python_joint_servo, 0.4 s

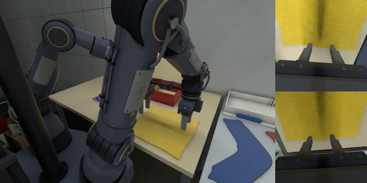R joints 4 -1 -21 116 -22 58 -94, 313 -384 63, 0 0 -100, 99 -17 0, 48. L joints -69 54 -24 79 7 67 -51, 347 -184 63, 0 1 -100, -99 16 0, 48. Torso joints 363. Base. Camera -175 -413 433, 80 41 -44, 44 -90 -3
right.servo_j([0.068, -0.016, -0.363, 2.023, -0.384, 1.012, -1.648])
right.gripper.move(0.048)
left.servo_j([-1.212, 0.935, -0.412, 1.373, 0.123, 1.168, -0.888])
left.gripper.move(0.048)
torso.move(0.363)
base.move(0.000, 0.000, 0.000)

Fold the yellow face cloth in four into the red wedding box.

right.servo_j([0.113, 0.062, -0.401, 2.075, -0.369, 0.862, -1.681])
left.servo_j([-1.194, 0.988, -0.385, 1.415, 0.130, 1.066, -0.897])
